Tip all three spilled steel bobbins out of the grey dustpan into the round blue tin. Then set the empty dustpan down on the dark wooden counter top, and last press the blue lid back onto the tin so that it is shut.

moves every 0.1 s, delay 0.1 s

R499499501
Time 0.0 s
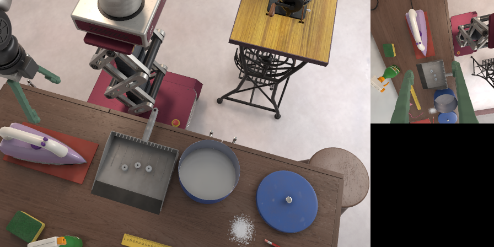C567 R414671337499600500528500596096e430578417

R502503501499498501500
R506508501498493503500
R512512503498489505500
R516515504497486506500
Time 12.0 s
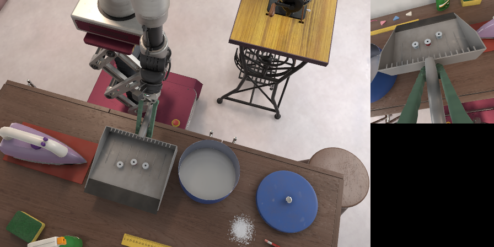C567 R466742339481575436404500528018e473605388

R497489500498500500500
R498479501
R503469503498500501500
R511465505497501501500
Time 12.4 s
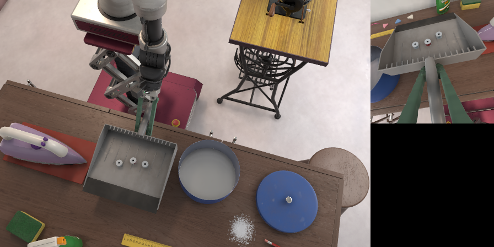C567 R466736339481574436404500528018e472601391

R526475511e533488535
R539489517498501501500e543500529
R546498520499501501500e545508524
R546501520499501500500e542511522
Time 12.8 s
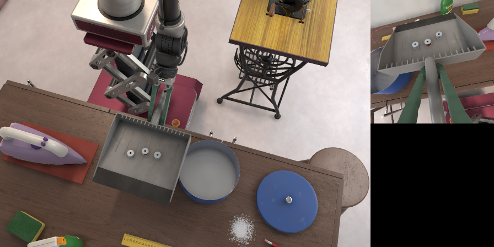C567 R482727345479573435405499530018e483594407

R544500520499501500500
R544500520499502500500
R546500520
R546500520499501500500
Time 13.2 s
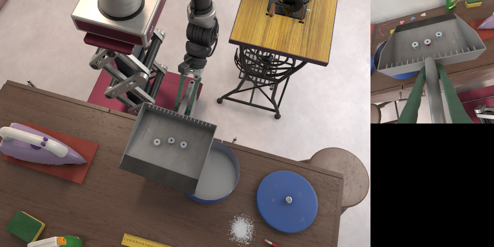C567 R500728353477573435406499533018e492595414

R544500519
R545500520499501499500
R545500520499501499500
R544499519498501500500
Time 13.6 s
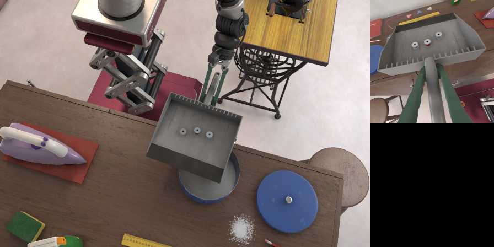C567 R523728363475573436406500535018e503600422

R542500518498501500500
R540500517499501500500
R532499514
R522499510499500499500
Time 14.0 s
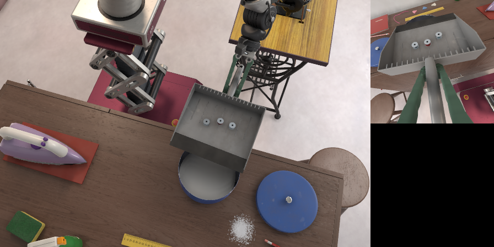C567 R541729370473572436407499537018e510606425

R510498505499500499500
hold
hold
hold
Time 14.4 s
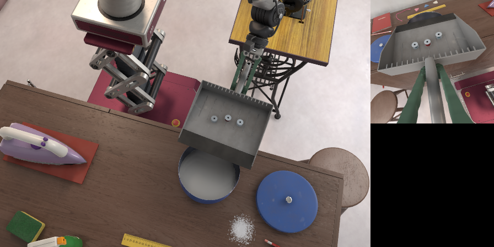C567 R544729371474572436407500538018e511606426

hold
hold
R498491499504500498500e498505486
R498484498509500496500
R497477496513500495500
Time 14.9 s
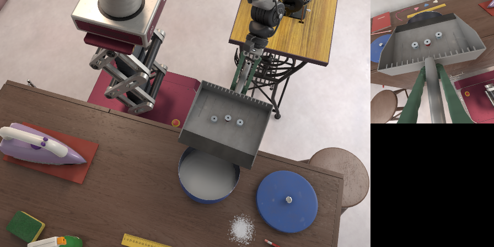C567 R544728371475574438407500537018e509605424

R497474496515500494500
R497471493516501493500
R495469490516501493500
R494468488516500493500
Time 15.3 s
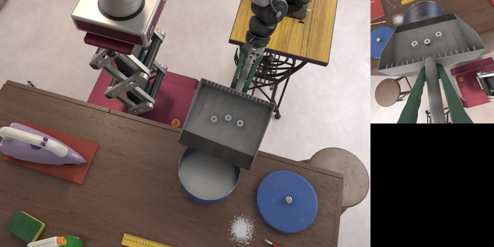C567 R543716368483590460408500538018e488593414

R493468487516499493500
R493469484516500493500
R492469481516500493500
R490470479517500493500
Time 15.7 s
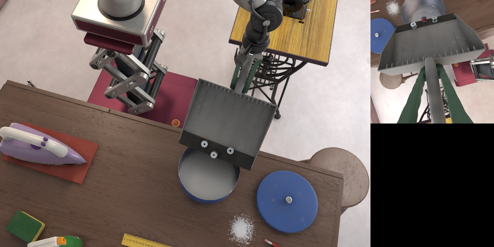C567 R541705363492598481407500538018e476590407

R489471479516500493500
R488473477516500493500
R488475475516500493500
R487477473516500493500
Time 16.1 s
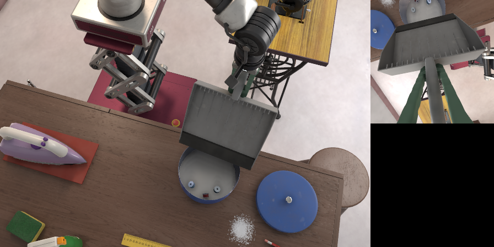C567 R536691353504599510407500538018e461596392

R487479474516500493500
R488482477514500494500
R490486481511500496500
R493492490506500498500
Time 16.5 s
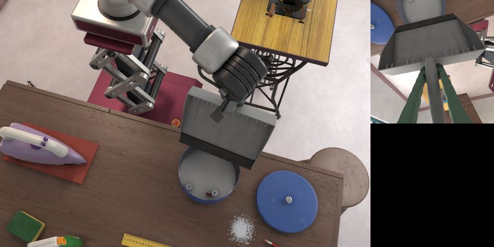C567 R532683342513594533407500538018e459608380

R496497498501500499500
hold
hold
hold
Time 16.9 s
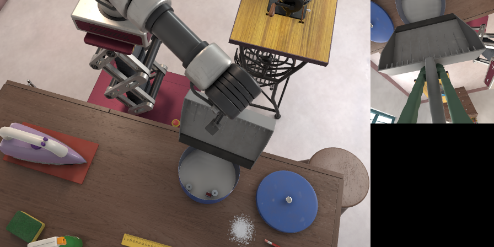C567 R531682340514592536407500538018e458609379

hold
R502502509495500502500
R505505517490500504500
R507507524486500505500
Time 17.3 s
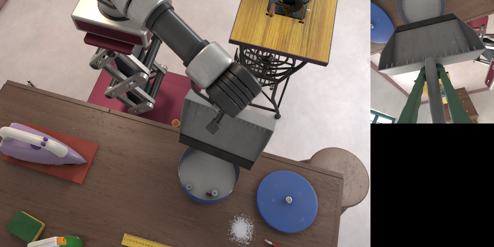C567 R532683342513594531408500538018e459604383

R507510527484500506500
R505514525483500507500
R503516523482499507500e527491520
R500519520482499507500e527495517
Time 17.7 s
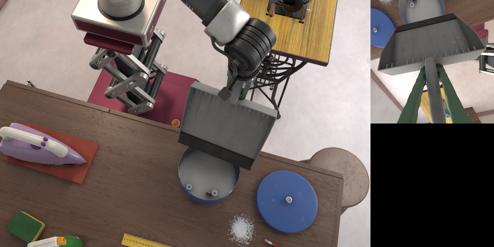C567 R535688351504599511408500538018e462594394

R495521517483500507500e530498517
R491523513483500507500e533501516
R488525511483499507500e534504514
R482526508483499507500e535506513
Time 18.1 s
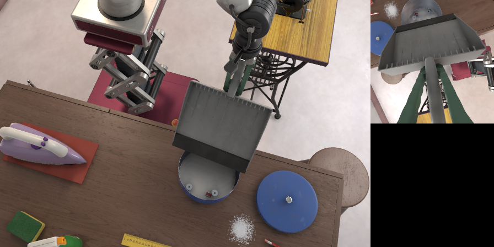C567 R534700359493598481407500537018e470587408

R474527504482499507500
R464525498484499506500
R455523492486499505500
R449519486490499504500
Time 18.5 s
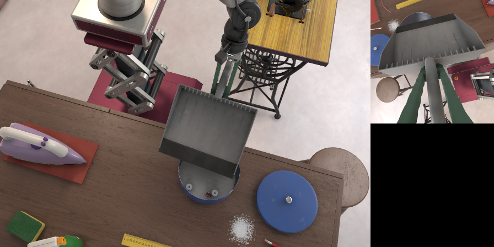C567 R522711360485589458406501535018e477586416

R448515483493498504500
R448512480494499503500
R447511479494499503500
R447511480494499503500e503511480
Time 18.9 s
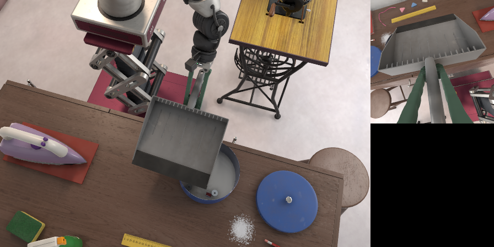C567 R500719352483584449405501532018e476586415

R447512481494498502500
R447512480494498502500
R449513481494499502500
R454521483494499502500
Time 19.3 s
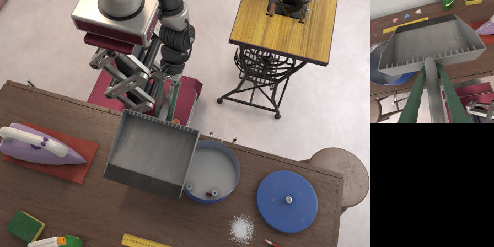C567 R481723345483580443404500529018e471587408

R462530486496499502500
R477540492497499501500
R491545497
R497545501
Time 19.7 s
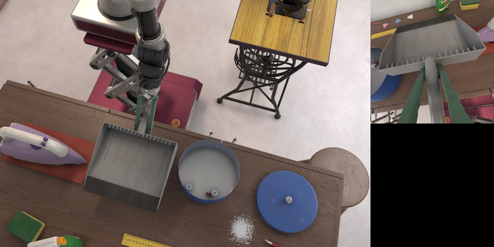C567 R465739339482576438404500528018e467604386

R499539501
R498529501
R498520501501500500532
R498509500
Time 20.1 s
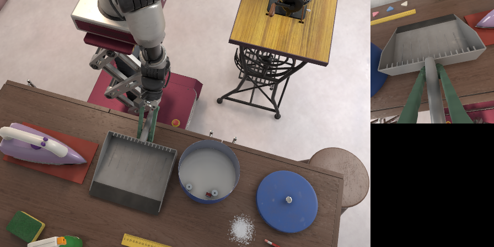C567 R465755339482576438404500528018e470618376

R498502501
hold
hold
hold
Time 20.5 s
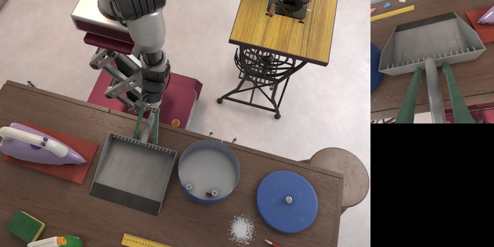C567 R465756339482577439404500528050e470618376

R499489505
R501477510501500500500
R505465514502500499500
R511460514502499499500
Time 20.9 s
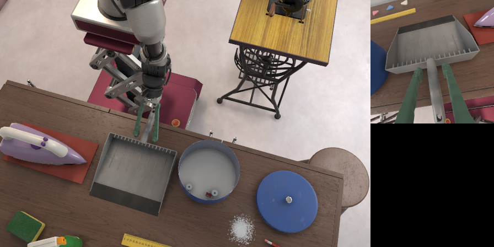C567 R467747343483578440404500528050e469609383

R523463505500497500500
R534471495499495500500
R542479487499494500500
R544485483498493500500
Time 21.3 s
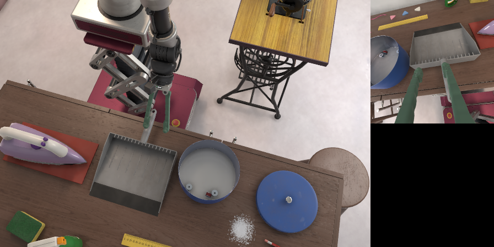C567 R479735342486578439403501523050e472598394

R544489481497493500500
R545491481497494500500
R545493482498494500500
R546496482498493500500e527517500
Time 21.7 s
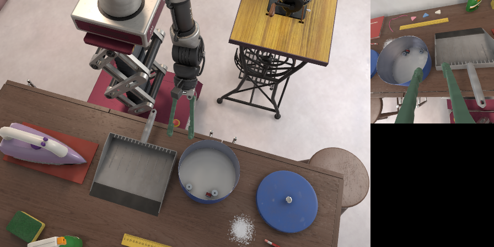C567 R499730334492576435401501513050e480597400

R545498481497493499500
R546499481497493499500
R546499481497493500500
R546499482497494500500
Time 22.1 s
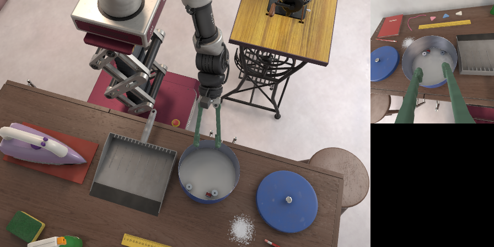C567 R523729325499573432400500502050e490603401

R545500482498494499500
R545500482498493499500
R545499481497493499500
R546499482497493499500
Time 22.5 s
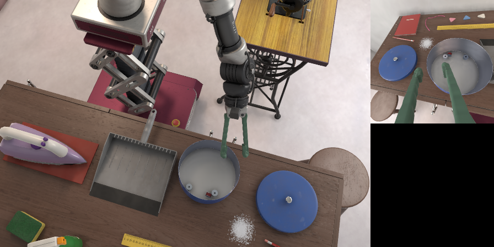C567 R541729317504572430400500494050e496609400

R546499481497493499500e521537488
R545499481497493499500e519540486
R544500481497493499500e519543486
R544502481497493499500
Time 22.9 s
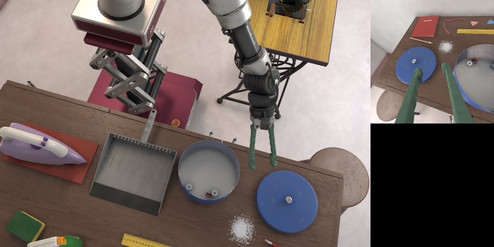C567 R565729308512569429401500483050e504622396

R540509478497493499500
R532516475497493499500
R520519478498494499500
R509517483498496499500
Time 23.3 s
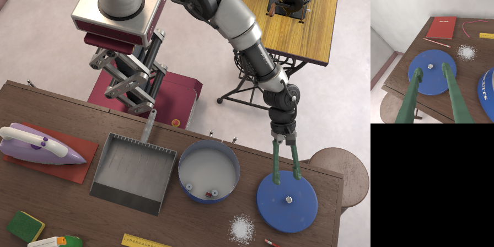C567 R580734299518567428403500475050e508634392

R500510491
R497503498
R497499501
R497499502499499500500
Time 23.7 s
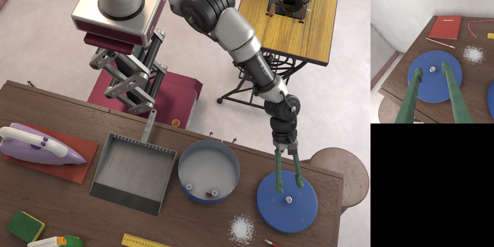C567 R581738295520566428404500473050e508643389

hold
R498501501499500500495
R499509496
R501519490
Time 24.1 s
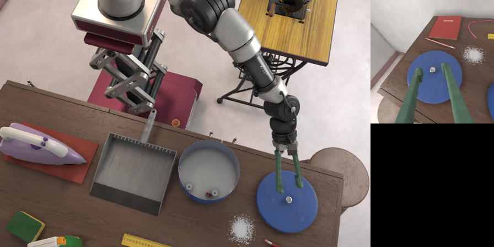C567 R582740294520566427404499473045e509645389

R502525486500499499500
R502524488500499499500
R500518492
R498513496
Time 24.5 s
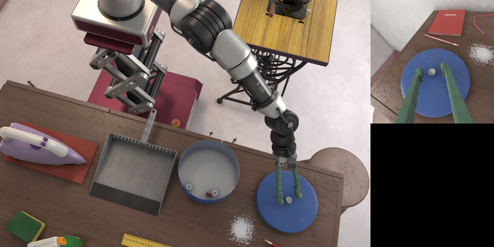C567 R584750288520566428404499472045e509658386

R498506500
hold
R497497505
R497498505499500500460
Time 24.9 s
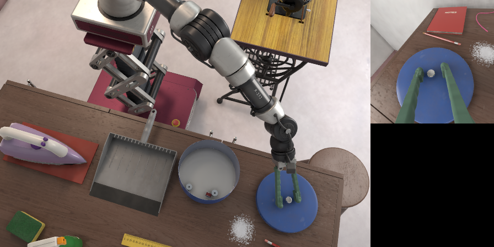C567 R584753286521566428404499472045e509665385

R497498505500500500460
R497498506500500499460
hold
hold
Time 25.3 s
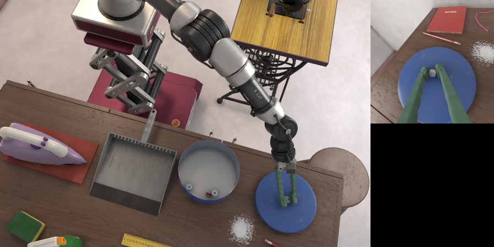C567 R584753286520566428404500473017e509665384

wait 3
R498496506
hold
hold
R496497506
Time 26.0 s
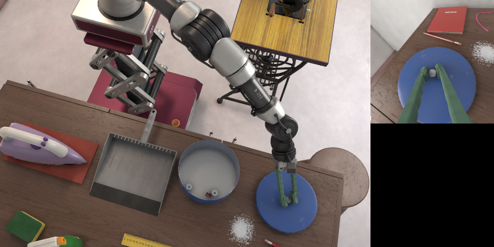C567 R584753286520566428404500473017e509665385

hold
R497495506
R497487505
R497477504499499500500
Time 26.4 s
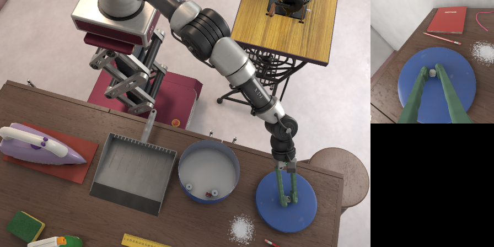C567 R584753287520566428404500473017e509664385

R497464504
R497457505
R495453505
R491455506e495486499
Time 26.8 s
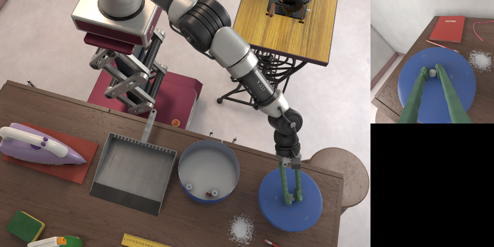C567 R584740286521566428404500472017e507653385

R478464510e491476500
R463477514e491470504
R455489518e493472508
R451497519e494477508
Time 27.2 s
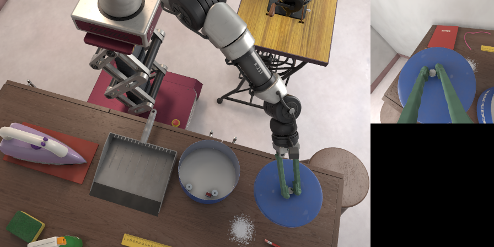C567 R575725290521566428404500472017e501633387

R449501519e493482505
R448502517
R449502516
R452501515
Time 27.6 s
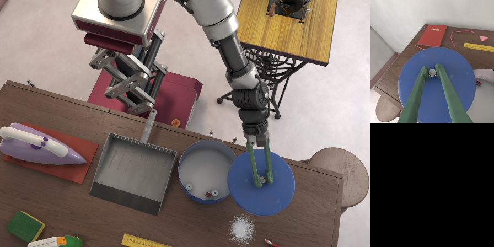C567 R555724297521566428404500471017e494618391

R461501512
R471502509
R483502505
hold
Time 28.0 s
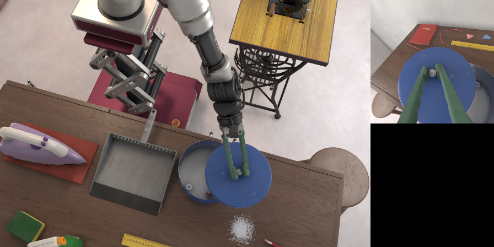C567 R539725302521566428404500472017e482611388

hold
hold
hold
hold
R496500500
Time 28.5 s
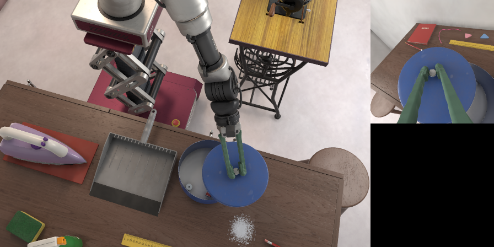C567 R539725302521566428404500472017e483611388

R495501499
hold
hold
hold
